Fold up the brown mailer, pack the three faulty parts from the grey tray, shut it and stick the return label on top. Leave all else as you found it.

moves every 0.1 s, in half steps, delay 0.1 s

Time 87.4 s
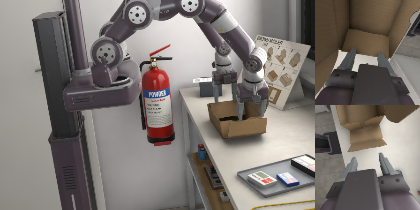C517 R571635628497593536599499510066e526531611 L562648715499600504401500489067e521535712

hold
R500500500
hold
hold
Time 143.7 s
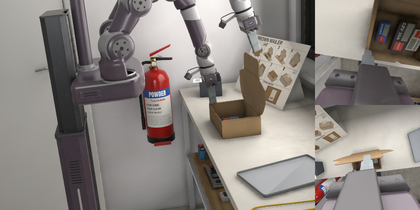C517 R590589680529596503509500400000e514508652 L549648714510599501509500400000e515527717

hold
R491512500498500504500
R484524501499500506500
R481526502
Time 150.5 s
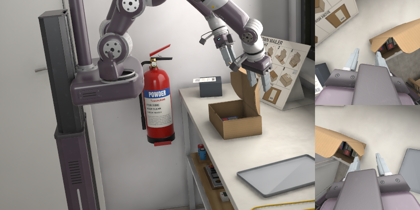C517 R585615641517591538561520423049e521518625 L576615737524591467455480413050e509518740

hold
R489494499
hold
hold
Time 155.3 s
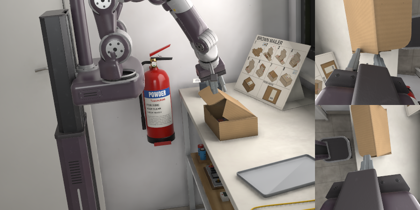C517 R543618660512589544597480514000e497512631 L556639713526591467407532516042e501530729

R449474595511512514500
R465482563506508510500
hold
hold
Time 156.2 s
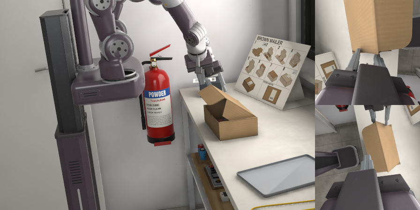C517 R534614676508588548599488506000e490507637 L556639713526591467407532516042e501530729

R508532593502504487500e523522549 Le498500499
R508544597502504487500
R510554574503504490500
R515556538 L498498499
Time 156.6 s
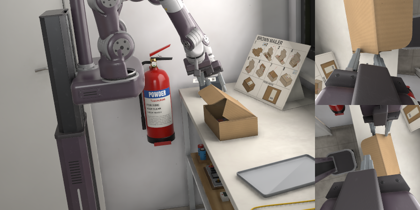C517 R536621692515587548598481504000e494512646 L556639713526591467407532516042e501530729

R517550511 L495500497
R520544501 L493504496500502500500
R521536502 L490508497
R521528502 L486508497
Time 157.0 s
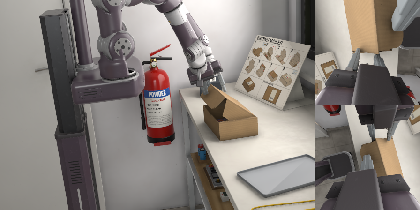C517 R539632697517586549598479503000e498524650 L556639713526591466407532516042e500530729

R513522500 L481510497
R500522500 L478512496
R491524500 L473514496e487510498
R487524500e496516500 L473516496e486512497
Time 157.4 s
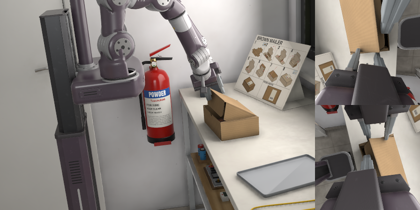C517 R542638697517586549598480503000e500529651 L553641713526590466407533516043e499531729

R487522500 L477518497
R491518500 L481518497
R495514502 L486518497
hold
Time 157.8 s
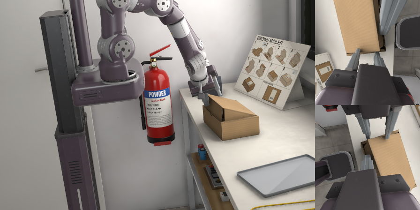C517 R539644696517586549598480503000e500533651 L550643712526590466407533516043e496533729

hold
hold
R492480494
R486462484
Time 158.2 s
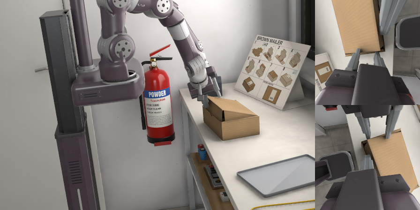C517 R539645696517586548598479503000e500534651 L550644712527590466407533516043e496534729

R491440473
R506430470498500499500
R530456475491494505500
R551492483482488509500
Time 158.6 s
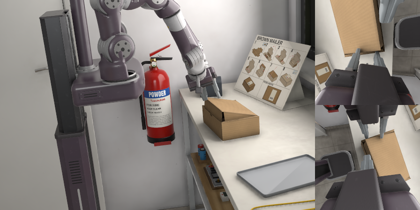C517 R538634692518586549598478502000e496525647 L549645712526591466407532516042e496534729

R563514486479486510500
R560520487480486508500
R529536490487492505500e557518519
R499548493 L499494502
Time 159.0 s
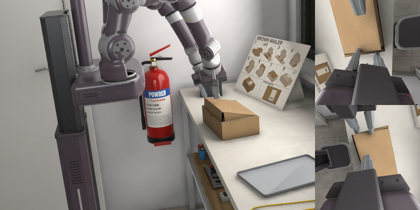C517 R550635689508592538598486514000e512522651 L549645712525591466407532516042e496534728

R487544496 L493472519
R488534496 L489448537500496500500
R492524498500500500500 L490446538496476503500
R494520499 L492458530494454508500
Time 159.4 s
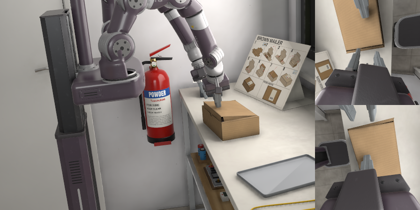C517 R550644688507593536598487515000e516529653 L548640716526591466407532515042e494530730

R496516498 L495466524493444510500
R498514499 L496466522493442510497
R498512499 L492466521491442509500
R498510499 L492466521491440509500
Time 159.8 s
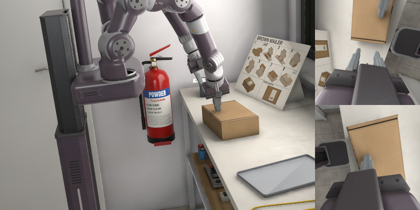C517 R549647688506593536598487515000e517532653 L547632722532591473406526479039e490522731

R498506499 L493468523493442510500
R498502499 L490470524493442510500
R498488499 L489472526493442510500
R500466496 L489472526494442508500
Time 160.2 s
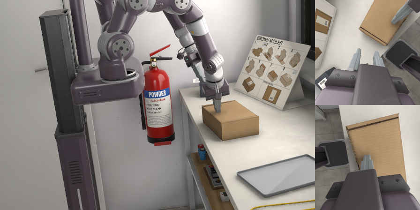C517 R549648688507593536598487515000e517533653 L545625727536592482423518439039e487514731

R511436474495498502500 L488472525494442508500
R523416449487498505500 L484472523491442509497
R535416428484498505500 L483474525491442509500
R543428418483498507500 L485476526493444510500
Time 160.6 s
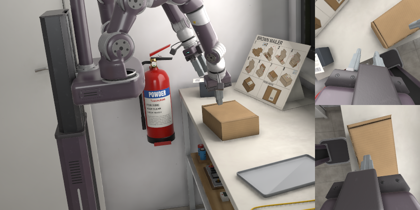C517 R552637683505594532598489517000e517522651 L543619732535593492454510412036e488506731

R545446417483498507500 L488478525494448508500
R543458421484498505500 L489482522494452508500
R533470438488498505500 L489486517495462506500
R517484466
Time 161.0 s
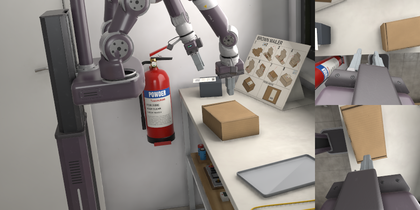C517 R562625667501597522598495519000e519514643 L541615738531595500491503400036e492497732

L496496503500494500500
R496498498498500499500 Le496502498
hold
hold
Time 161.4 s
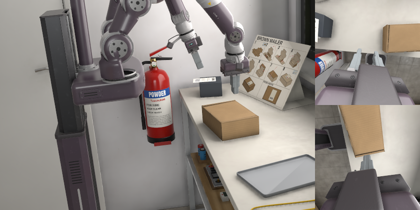C517 R564623663499598520598497520000e519514641 L540614739529596502500502400036e493496732

R500498500
Le478514496
hold
R501496494 L494498504502496501500
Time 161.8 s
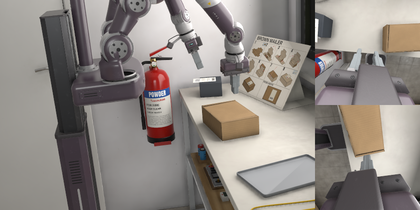C517 R564623663499598519598497520000e519514641 L541614739530596502499502400036e491497732

R521482461495500502500 L489488513498476504500
R540472433489498504500 L488482519495460506500
R532478444489498504500 L492488516496468504500
hold
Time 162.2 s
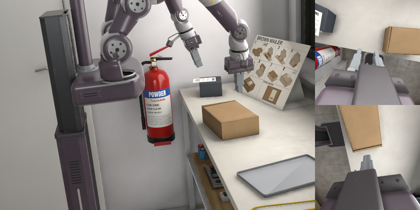C517 R568620656498599516598499520000e521515638 L539612741527596504514501401036e491495732

R498496495 L496496503500496500500
hold
L498498499
hold
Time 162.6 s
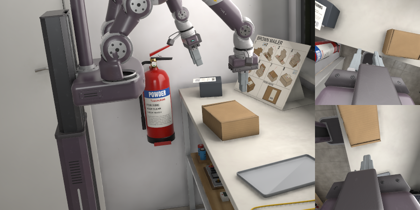C517 R570619653497599514598500521000e521515638 L538611742526596506521500402036e490494732

hold
hold
hold
hold
hold
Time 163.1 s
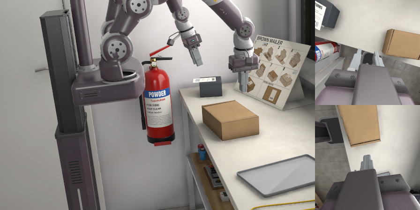C517 R570619653497599514598500521000e521515638 L539611742526596506520500402036e490495732

L499500502
L506506519498492495500
L515512538499482488500
Re502504501 L518514549500478487500e527512527
L519516552500476487500e526516528
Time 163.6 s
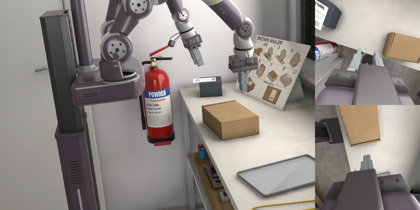C517 R570619653497599514598500521000e521515638 L540613746529596507526499404036e492496734

L518518558497474483500e523522536
L520526581495464475500e523534554
L521530602492454467500e525542571
L515534610490450462500e521550579
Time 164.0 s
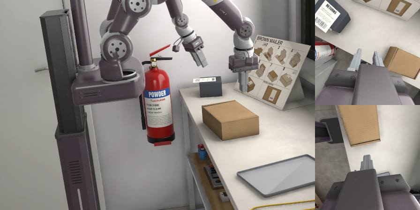C517 R570619653497599514598500521000e521515638 L545617758539592512545492411036e497500742

L505534607486452460500e514556585
L496530598483452458500e504558587
L485526589479454456500e497560588
R498498499 L474524579476456455500e486562587
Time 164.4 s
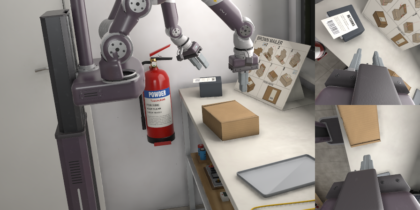C517 R570619653497599514598500521000e521515638 L547625780557580520567468433036e500511759

L467522571474458454500e478566585
L460518563470458452500e468568582
L454514553468460451500e457570582
L448510541468464451500e452570574
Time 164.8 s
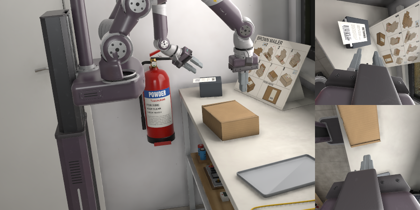C517 R570619653497599514598500521000e521515638 L542630796573563526568436465036e495524777

L446504532469468454500
L449498522471474455500
L453494515474478458500
L458494508477482464500
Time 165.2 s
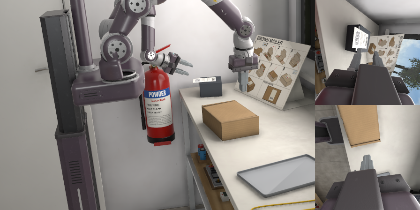C517 R570619653497599514598500521000e521515638 L531631804584543532547412496036e484538791

L470494503484486474500
L482496500491492487500
hold
hold
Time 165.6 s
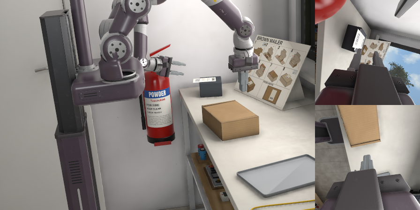C517 R570619653497599513598500521000e521515638 L525630805588531537528405512036e477545796

hold
hold
L510524503
L523550507
L530562511
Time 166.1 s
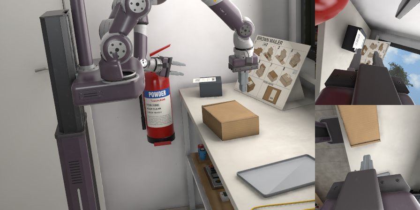C517 R570619653497599514598500521000e521515638 L526632806588531537528405512036e478547796

L531558513500502500500
L537550520
L542538528
L538524523
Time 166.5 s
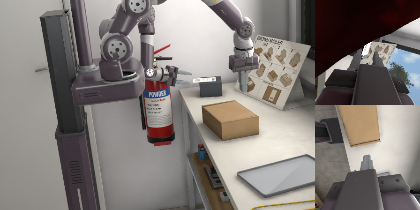C517 R570619653497599513598500521000e521515638 L533645809588531536528405512036e484559795

L529510514502498501464
L513502504
hold
hold
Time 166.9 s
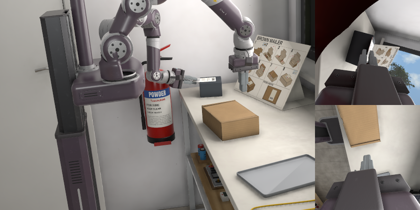C517 R570619653497599513598500521000e521515638 L539649813588530537528405511004e489562794

L498504499
L498500499
L498488499
L496466498
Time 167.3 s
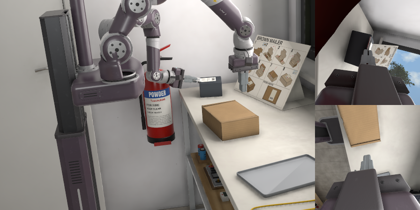C517 R570619653497599514598500521000e521515638 L540647813589528537527404509001e489562794

L497436496
L503406486497500501500
L511394468499500502500
L525414436502496510500
